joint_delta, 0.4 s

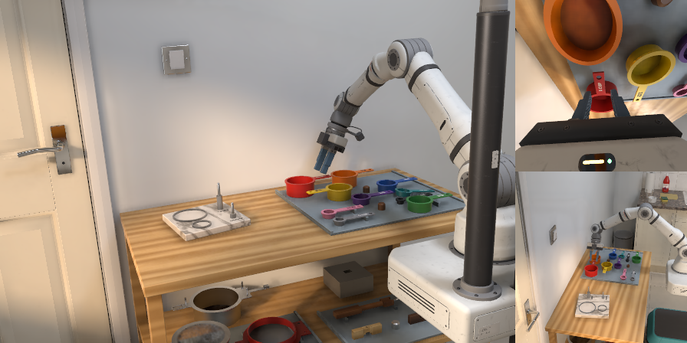R joints 0 45 77 30 61 -105, 706 97 84, 1 44 -90, -100 1 0, 36. Torso joints 404. Base. Camera -833 854 571, 91 -32 -27, -34 -94 -6

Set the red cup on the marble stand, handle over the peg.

R498514503505485492495 B500500500
